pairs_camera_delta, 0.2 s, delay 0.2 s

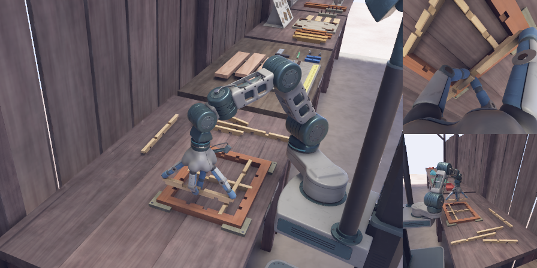R -13 178 1274, -6 87 49, -39 44 -81, 8, tips 0 -14 157, 121 0 140, 0 13 157, -121 0 141. Base. Camera 876, 4 -86 -50

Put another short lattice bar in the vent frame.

position x=+32 y=-2 z=+25 rotation rx=-0.5 ry=+0.2 rz=-0.5 grip=-8 thumb thumb_x=+0 thumb_y=+19 thumb_z=-11 index index_x=-7 index_y=+0 index_z=+5 middle middle_x=+0 middle_y=-30 middle_z=-21 ring ring_x=+7 ring_y=+0 ring_z=+6 | base forward=+0 left=+0 turn_left=+0.0
